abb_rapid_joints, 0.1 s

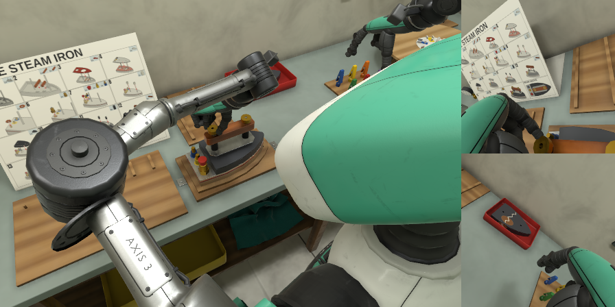R joints 99 112 -57 130 91 -80 32, 380 -419 242, 1 0 -100, 98 -20 1, 96, tips 15 -12 123, 24 106 124, 6 106 125, -10 40 66, -21 39 59. L joints 124 9 -101 97 72 -92 108, 518 -51 153, 5 2 -100, -93 -36 -5, 8, tips 15 -31 124, 15 -64 125, 7 -44 64, -10 -41 57, -22 -41 52. Torso joints 174. Base. Camera 73 240 655, 53 -40 -75, -63 -78 -2
T_ROB_R: MoveAbsJ [98.7,112.2,-56.8,130.1,91.0,-79.9,32.0], vmax, fine, tool0;
T_ROB_R: g_MoveTo 96.0;
T_ROB_R: Set_thumb [14.8,-12.3,122.6];
T_ROB_R: Set_index [23.8,106.1,124.1];
T_ROB_R: Set_middle [6.0,106.4,125.4];
T_ROB_R: Set_ring [-9.7,39.9,65.9];
T_ROB_R: Set_little [-21.1,38.7,59.4];
T_ROB_L: MoveAbsJ [124.1,9.4,-101.4,97.4,72.4,-92.4,107.7], vmax, fine, tool0;
T_ROB_L: g_MoveTo 8.4;
T_ROB_L: Set_thumb [15.3,-30.8,123.9];
T_ROB_L: Set_index [15.1,-64.5,125.4];
T_ROB_L: Set_middle [6.7,-43.9,63.8];
T_ROB_L: Set_ring [-10.1,-41.4,56.9];
T_ROB_L: Set_little [-21.6,-41.1,51.8];
Set_torso [174.4];
Set_base [0.0,0.0,0.0];

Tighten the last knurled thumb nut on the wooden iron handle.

T_ROB_R: MoveAbsJ [98.8,112.3,-56.8,130.0,91.0,-79.8,31.9], vmax, fine, tool0;
T_ROB_R: Set_thumb [15.4,-13.0,122.8];
T_ROB_R: Set_middle [6.0,106.6,125.4];
T_ROB_R: Set_ring [-9.8,39.9,65.8];
T_ROB_R: Set_little [-20.9,38.6,59.3];
T_ROB_L: MoveAbsJ [121.7,21.7,-99.3,106.9,67.2,-73.9,81.2], vmax, fine, tool0;
T_ROB_L: g_MoveTo 0.0;
T_ROB_L: Set_thumb [16.4,-45.0,119.0];
T_ROB_L: Set_index [18.4,-46.3,119.2];
T_ROB_L: Set_middle [6.6,-44.7,63.2];
T_ROB_L: Set_ring [-9.6,-41.1,57.1];
T_ROB_L: Set_little [-21.2,-41.1,51.6];
Set_base [0.1,0.1,0.0];
